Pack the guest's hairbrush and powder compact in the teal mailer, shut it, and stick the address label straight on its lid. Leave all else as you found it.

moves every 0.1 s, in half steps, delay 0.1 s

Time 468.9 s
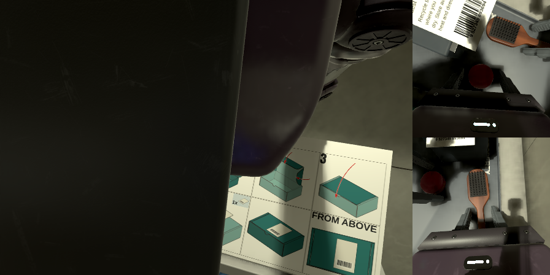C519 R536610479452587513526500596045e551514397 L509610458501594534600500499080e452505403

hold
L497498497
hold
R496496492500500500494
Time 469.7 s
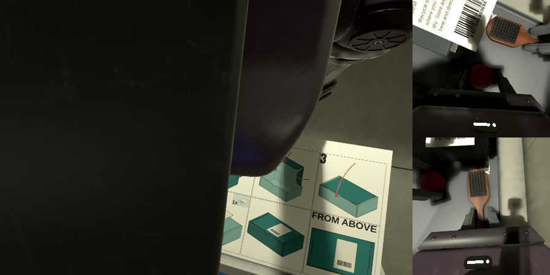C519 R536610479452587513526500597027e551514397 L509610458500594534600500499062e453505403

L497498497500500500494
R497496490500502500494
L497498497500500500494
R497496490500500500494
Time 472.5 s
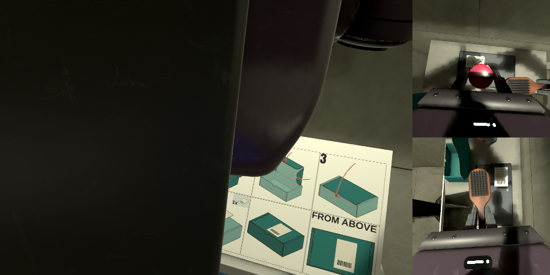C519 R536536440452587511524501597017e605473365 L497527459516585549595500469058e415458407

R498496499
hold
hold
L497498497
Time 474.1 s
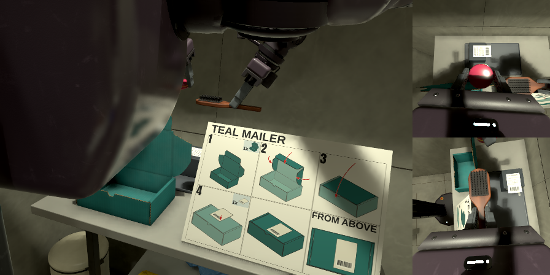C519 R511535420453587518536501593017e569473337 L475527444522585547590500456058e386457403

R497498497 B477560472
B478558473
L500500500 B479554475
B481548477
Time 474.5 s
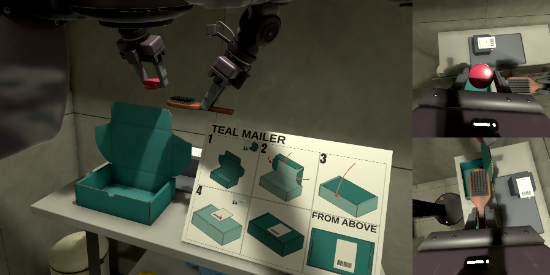C519 R494535411455587521543500590017e550473325 L460527437526585545586500450058e372458403

B483542480
B486534484
B490525488
B494515493
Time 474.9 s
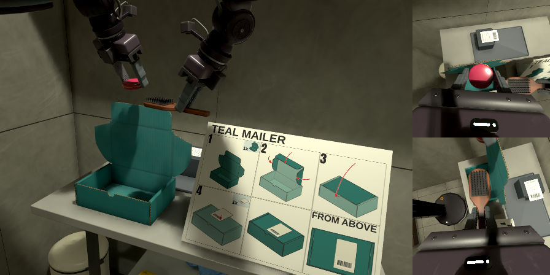C519 R481535404457587524549500587017e528473314 L448527432529585543583500445058e356458403

hold
hold
hold
hold
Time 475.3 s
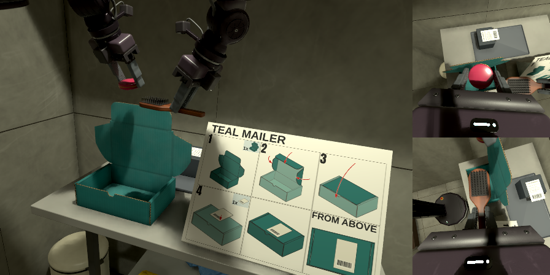C519 R480536404456587524549501587017e526473313 L448527432529586543583500444058e355458404

hold
hold
hold
hold
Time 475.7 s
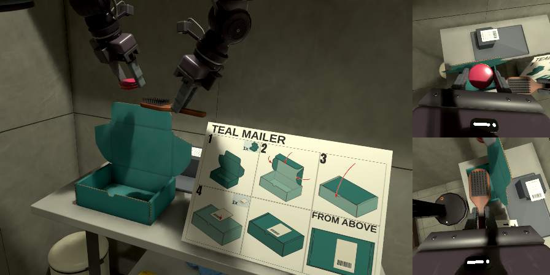C519 R480535403457587524549500587017e527473313 L448527432529585543583500444058e355457404

hold
hold
R515498491 L500524496
R531496486 L503554492
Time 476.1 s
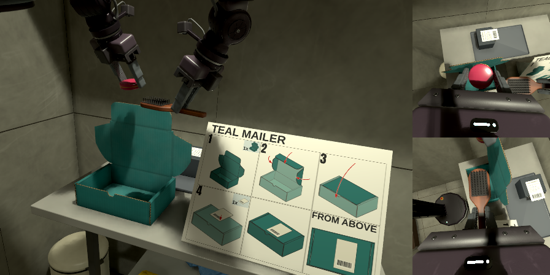C519 R481536403456587524549501587017e527473313 L449527432529585543583500444058e355458403

R543496483 L507578493
R550498480 L509594491
R541500483 L511600489502500498500
R531500488 L511600491
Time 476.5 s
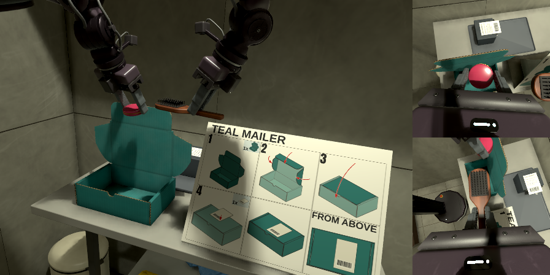C519 R491535400456587524549501587017e528474308 L451547430529586543583500444058e359466405

R515498493 L509600491
R500496496 L509600491e530552498
L509598493e531552494
L508598495e531556492
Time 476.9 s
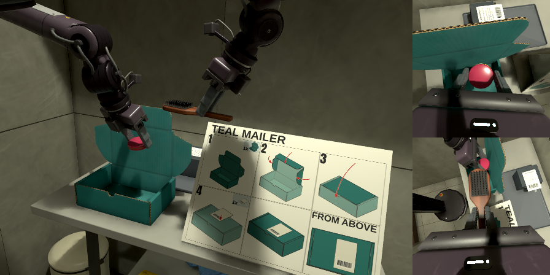C519 R495535399456587524549501587017e528474306 L454572429529585544583500444058e366481406

L510600499e533560489
L510598503
L507596509
L505586510
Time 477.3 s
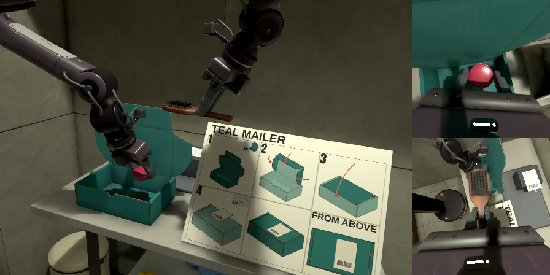C519 R495535399456587524549501587017e528474306 L457593429529585544583501445058e371491404

L503564508
L502542506
L500530504
L502524502500500498515
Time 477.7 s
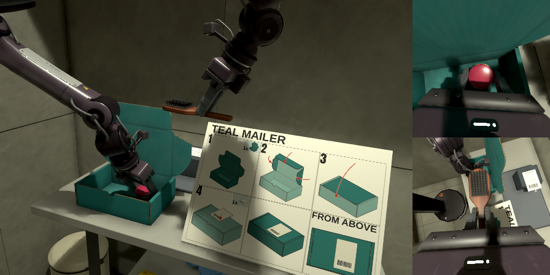C519 R495535399456587524549501587017e528474306 L458606432529585544583500444058e376501400

L500514502
hold
hold
hold
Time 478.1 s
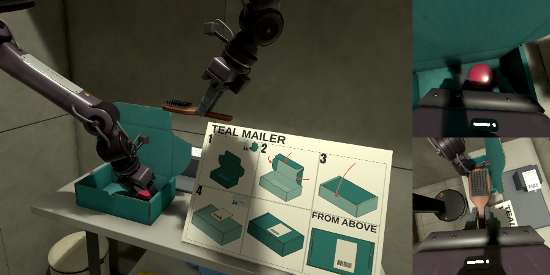C519 R495535399456587524549501587017e528474306 L458609432530585544583500444073e377503399

hold
L496492498
L495468494
R494500500 L489442489500502500494
R480516504 L479418488500506500500e472442524
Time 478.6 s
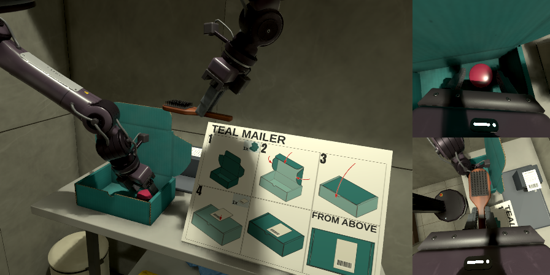C519 R495535399456587524549501587017e528474307 L458605431530585544583500444073e374499401

R461536511 L469406489500512502500
R444554520 L450408496500524506500
R432564525 L434416501498536506494
R430570526 L424422502496542506494
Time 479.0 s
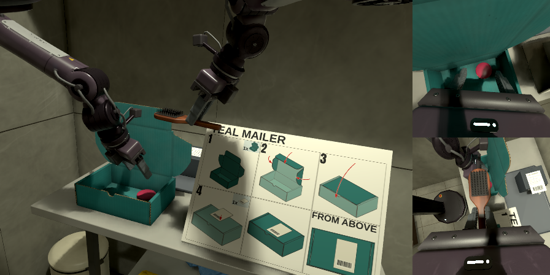C519 R486545402456587524549501587017e527477313 L450585430533586540574502433064e359482407

R430570524502500500500e486522549 L422424502497544508494
R430570524e486520555 L422424502497546508494
R432570523502500500500 L422424500495546508494
R432572523 L422426500495544508494
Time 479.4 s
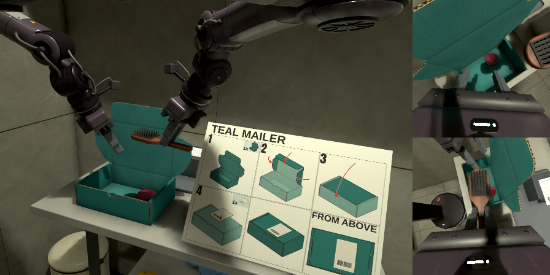C519 R470561409456587524549501587017e524482324 L432568431540588525548504412052e337467406

R432572525 L421426504497544508494
R434574525 L421430512497548508494
R438578523 L424442522497552510494e452482476
R450584520 L440474547495552510494e492498495
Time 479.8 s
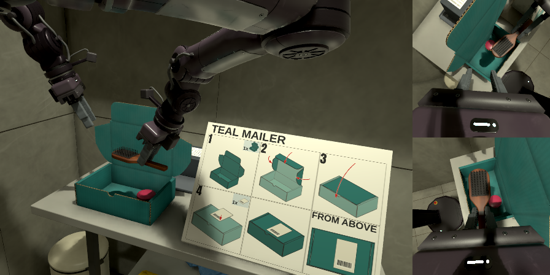C519 R457576414456587524548501587017e519489334 L418554432541591512519504402043e324459401

R465590515502500500500 L462508573495550510494e539518519
R477592510 L485536585497544508494e570528532
R487586507 L500550580498534506500e587544535
R494564504 L503544562500524504500
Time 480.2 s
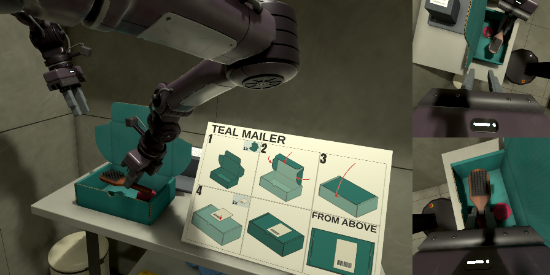C519 R448596418456587524548500588017e511500342 L408554447536593494481501402031e329462403

R494542500 L501530540500516502500
R494530498 L499512518502510502500
R494526496500500498514
R496514498 L498498498
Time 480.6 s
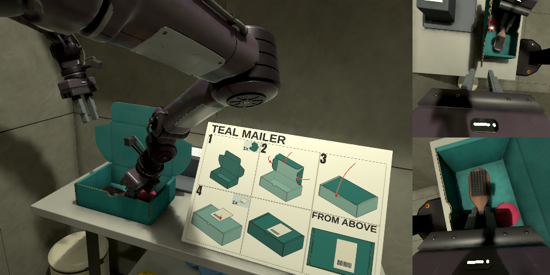C519 R447609419456587524548500587017e505507345 L409562457532594489467500406031e341468406

L500500500500498500500
L500500498
hold
hold
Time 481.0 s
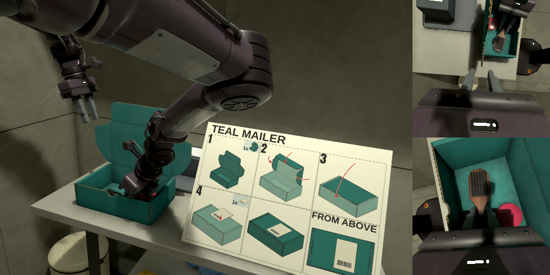C519 R446610419457587524548500587031e505507345 L409562457532594489468500405031e342468406

R500492496
R504470496
R508444495
R517420489500498498500
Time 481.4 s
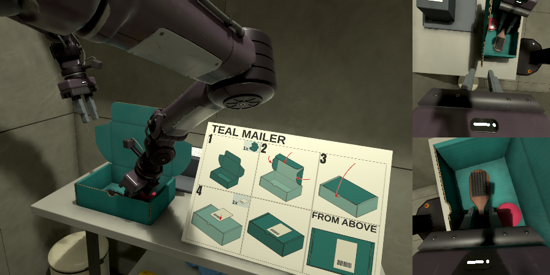C519 R447605419457587524549500587031e508504344 L409562457532594489468500405031e342468406

R527406488498498496500
R539404485495496492500
R550408482493494485500
R555410484491494483500
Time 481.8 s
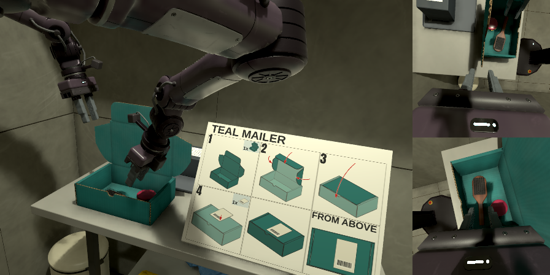C519 R453588416459589522547499588031e514494340 L409562457532594489468500405031e342468406

R557410485491494481500e508436499
R560412483491492481500e502432498
R559414487489492481500e496438504
R559420509488492477500
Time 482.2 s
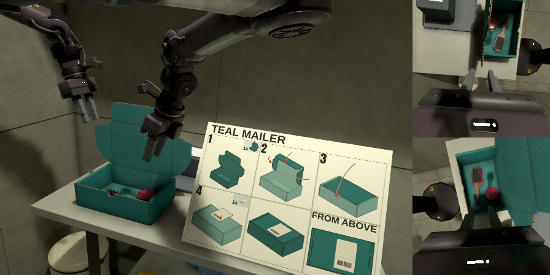C519 R466568413471594516542498591031e517480337 L409562457532594489468500405031e342468406

R557430537488490475500
R547452564488490475500e421452580
R536472579488492475500e394460594
R524482572492492479500e395478582
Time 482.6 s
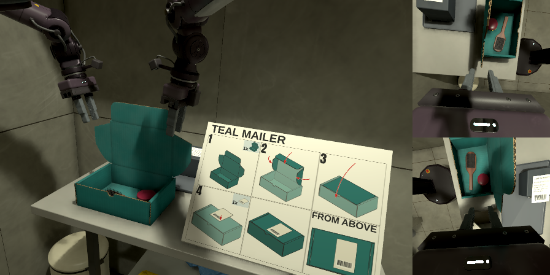C519 R479554423489599504535500594031e502466352 L409562457532594489468500405031e342468406

R516486551495494486500
R510492525499498492500
hold
R502498494
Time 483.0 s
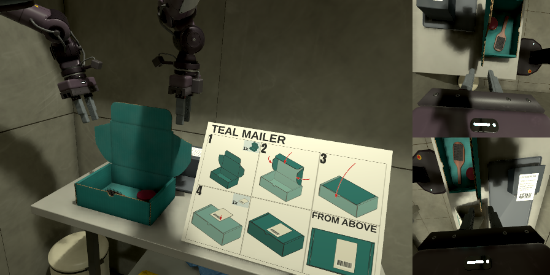C519 R482551433498600500532500595031e492465359 L409562458532594489468500405031e341468406

hold
hold
hold
R498502498 L498500498
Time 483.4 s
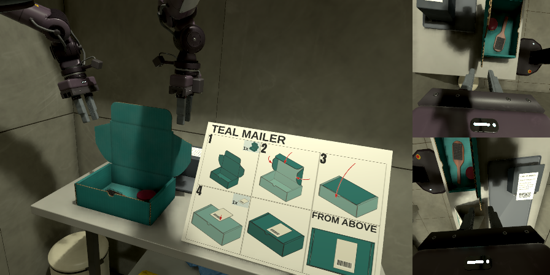C519 R483551433498600501532500595031e492465359 L409562457532594489468500405031e342468406

R500502498 L498500498
L500500498
hold
R498500496
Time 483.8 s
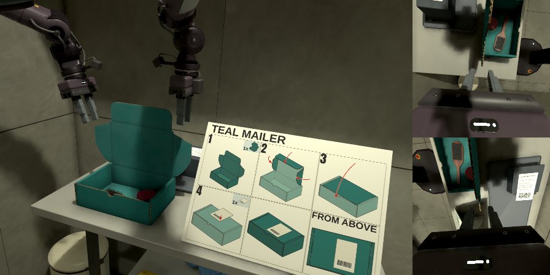C519 R483552433498600501532500595031e491465359 L409562458532594489468500405031e342468406

hold
R498506496 L500504496
R499522492 L507520493
R499536490 L513532491
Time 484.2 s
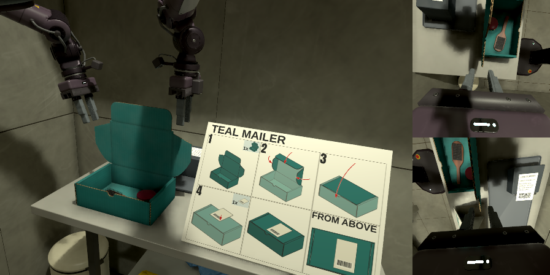C519 R482552433498600501532500595031e491466359 L409563458532594489468500405031e342468407

R501540492 L515534491
R500536494 L515532491500502500500
R500530494 L511530491
R500522494 L507522493
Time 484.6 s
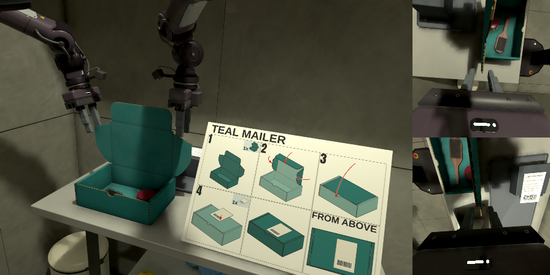C519 R482562432498600500532500595031e492471360 L413571456532594488467500406031e346474408

R498510496 L502508496
R498502496 L500500496
hold
R500498496500500498469 L498498496500500500470
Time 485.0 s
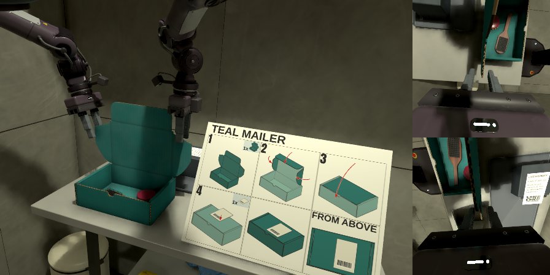C519 R482564432498600501532500595031e492472360 L413574456532594488467500406031e346475408

R500498496
hold
L500498498
hold
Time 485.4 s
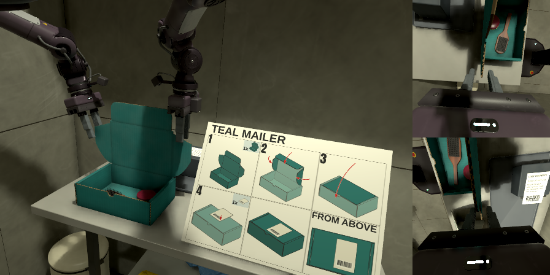C519 R482564432499600501532500595018e492471360 L413574456532594488467500406031e346475408

hold
hold
hold
R498498494500504500500 L498498496502496500500
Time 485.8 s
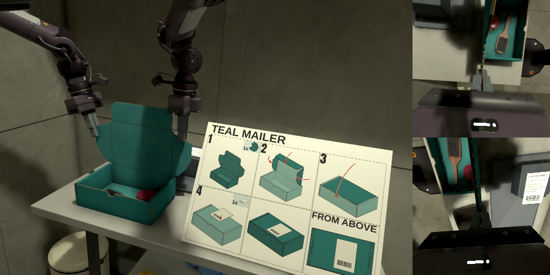C519 R482564432499600501532500595002e492471360 L413573456532594488467500406002e346475408

R498498494500512500500 L497498492502488500500
R497500492500520502500 L497498488500480500500
R497500490500528502500 L497500484500472500500
R495500488500532500500 L497500482500466500500
